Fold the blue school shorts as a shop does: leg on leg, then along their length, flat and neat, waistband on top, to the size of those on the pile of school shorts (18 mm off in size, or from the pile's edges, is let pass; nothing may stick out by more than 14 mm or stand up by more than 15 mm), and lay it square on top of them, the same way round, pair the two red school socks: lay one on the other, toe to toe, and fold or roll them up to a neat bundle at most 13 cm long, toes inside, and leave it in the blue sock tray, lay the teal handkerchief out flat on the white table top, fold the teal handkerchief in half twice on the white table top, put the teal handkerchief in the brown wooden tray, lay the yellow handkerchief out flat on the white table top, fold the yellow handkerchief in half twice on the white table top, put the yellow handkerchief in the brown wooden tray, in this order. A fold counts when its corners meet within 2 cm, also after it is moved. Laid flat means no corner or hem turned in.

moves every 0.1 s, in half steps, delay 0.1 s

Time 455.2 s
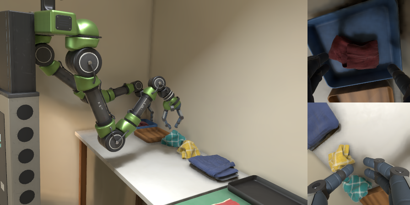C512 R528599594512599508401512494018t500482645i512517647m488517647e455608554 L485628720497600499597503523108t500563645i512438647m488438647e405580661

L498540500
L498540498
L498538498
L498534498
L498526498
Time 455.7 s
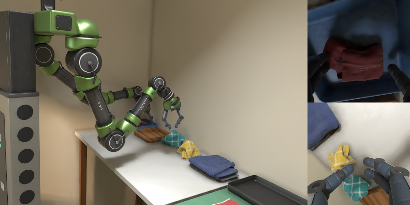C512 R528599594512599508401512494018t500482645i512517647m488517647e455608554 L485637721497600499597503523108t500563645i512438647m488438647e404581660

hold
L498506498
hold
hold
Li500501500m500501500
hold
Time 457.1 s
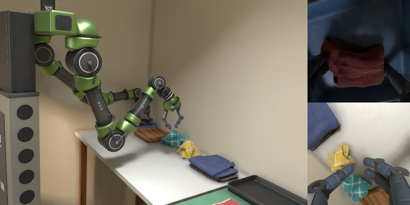C512 R528599594512599508401512494018t500482645i512517647m488517647e455608554 L485639720497600499597503523095t500550647i512438646m488437646e404581660

Lt500495499
Lt500495499
Lt500497499
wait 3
Lt500490500
hold
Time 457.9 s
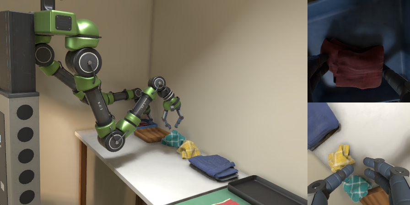C512 R528599594512599508401512494018t500482645i512517647m488517647e455608554 L485639720497600499597503523087t500542645i512438646m488437646e404581660

Lt500491500
Lt500492500
Lt500492500
Lt500492500
Lt500492500
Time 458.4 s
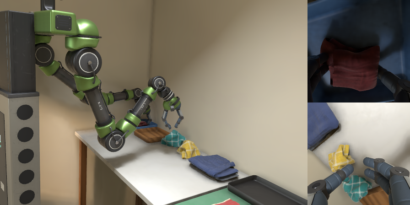C512 R528599594512599508401512494018t500482645i512517647m488517647e455608554 L485639720497600499597503523073t500527646i512438646m488437646e404581660

hold
hold
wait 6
L498498498501498496500
L498498498501498494500
L496496499502500490500
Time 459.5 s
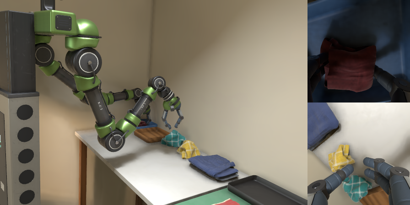C512 R528599594512599508401512494018t500482645i512517647m488517647e455608554 L485639720497600500597503523066t500521646i512438646m488437646e404581660

L496494499502500488500
L496494499504500485500
L496492499504500483500
L496494499504500483500
L496492499504500483500
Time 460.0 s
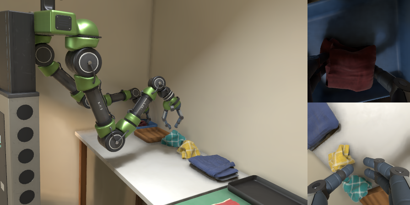C512 R528599594512599508401512494018t500482645i512517647m488517647e455608554 L485638721505600501597495524066t500521646i512438646m488437646e400586658

L493494497504500485500
L493492497504500485500
L493492497504500483500
L494492499504500483500
L493494497504500483500
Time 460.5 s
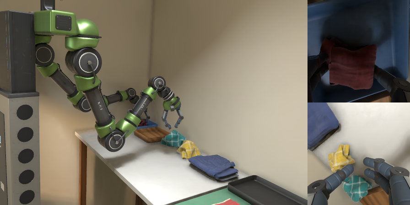C512 R528599594512599508401512494018t500482645i512517647m488517647e455608554 L485636720516599504596484523066t500521646i512438646m488437646e395591656

L496492499504500485500
L495496497504500487500
L496496499504500489500
hold
hold
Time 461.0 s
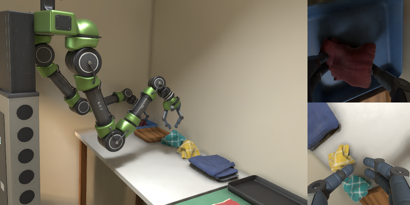C512 R528599594512599508401512494018t500482645i512517647m488517647e455608554 L484635720525597506594474523066t500521646i512438646m488437646e391595653

hold
L498500498500500498500
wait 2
L500502500500500500500
L500504500499500504500
L502506500497500509500
L502508500496500513500
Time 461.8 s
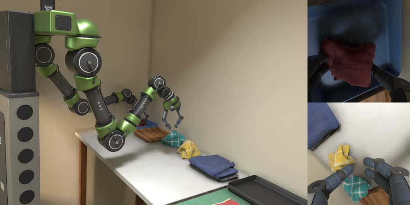C512 R528599594512599508401512494018t500482645i512517647m488517647e455608554 L484635720526596507594473523066t500521646i512438646m488437646e391595653

L504510499496500515500
L502510500496500515500
L502510500496500515500
L502508500496500515500
L502510500496500515500
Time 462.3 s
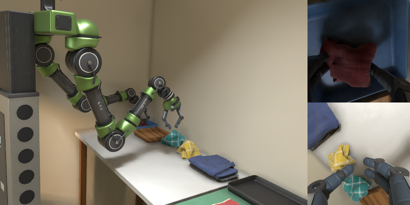C512 R528599594512599508401512494018t500482645i512517647m488517647e455608554 L485636720515599503596485524066t500521646i512438646m488437646e396591656

L502510500498500514500
L502510500498500514500
L500508498498500514500
L500508498496500513500
L498506498497500509500
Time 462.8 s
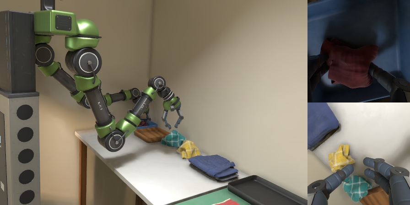C512 R528599594512599508401512494018t500482645i512517647m488517647e455608554 L485638721503600501597497524066t500521646i512438646m488437646e401585659

L498504498499500504500
L498502498
hold
hold
hold
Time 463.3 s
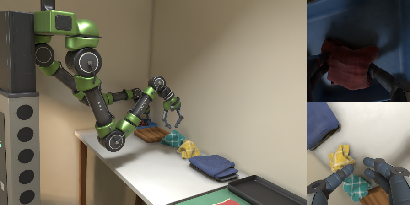C512 R528599594512599508401512494018t500482645i512517647m488517647e455608554 L485639720499600500597501524066t500521646i512438646m488438646e403582660

Lt500495501
hold
Lt500494500
Lt500492499
hold
hold
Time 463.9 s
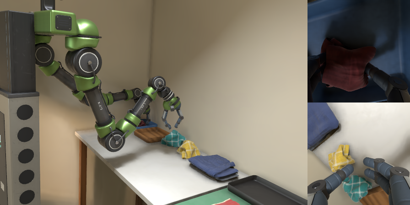C512 R528599594512599508401512494018t500482645i512517647m488517647e455608554 L485639720499600500597501524057t500512646i512438646m488438646e403582660

hold
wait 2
Lt500505499
Lt500506500
Lt500507500
Lt500508501
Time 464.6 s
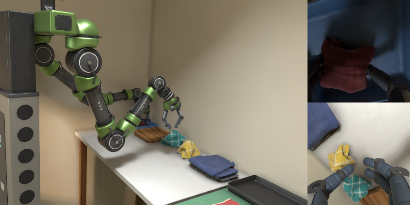C512 R528599594512599508401512494018t500482645i512517647m488517647e455608554 L485639720498600500597502524059t500514645i512438646m488438646e403582660

Lt500509501
Lt500509501
Lt500509500
Lt500509500
Lt500509500
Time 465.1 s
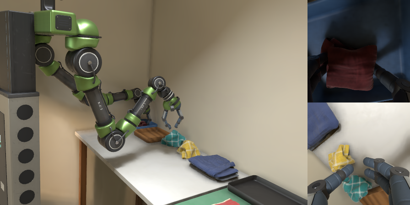C512 R528599594512599508401512494018t500482645i512517647m488517647e455608554 L485639720498600500597502524073t500527646i512438646m488438646e403582660

Lt500509500
Lt500509499
Lt500508499
hold
hold
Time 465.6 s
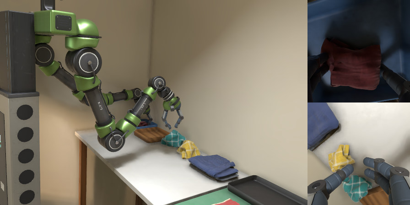C512 R528599594512599508401512494018t500482645i512517647m488517647e455608554 L485639720498600500597502524086t500541645i512438646m488438646e403582660

L498494498
L496488499
L493478497
L491472497
L490466498
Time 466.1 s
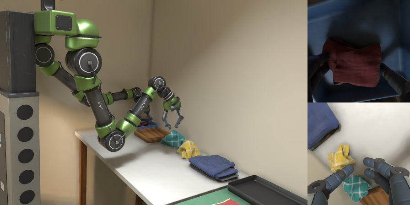C512 R528599594512599508401512494018t500482645i512517647m488517647e455608554 L485637720499600500597501524087t500542645i512438647m488438646e403583659

L487464496
L487464496
L489464496
L491466497
L491464497
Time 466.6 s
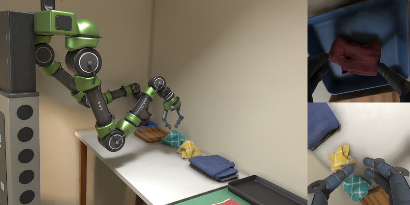C512 R528599594512599508401512494018t500482645i512517647m488517647e455608554 L483630720499600500597501524087t500542645i512438647m488438646e401585659

L493464497
L496464499
L496470499
L496476499
hold
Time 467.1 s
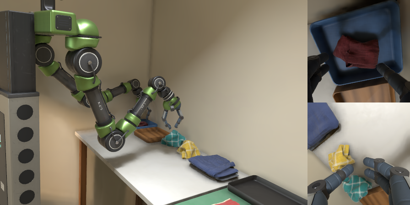C512 R528599594512599508401512494018t500482645i512517647m488517647e455608554 L482623720499600500597501524087t500542645i512438647m488438646e401584659

L498492498
hold
hold
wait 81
L500494490
L501488478
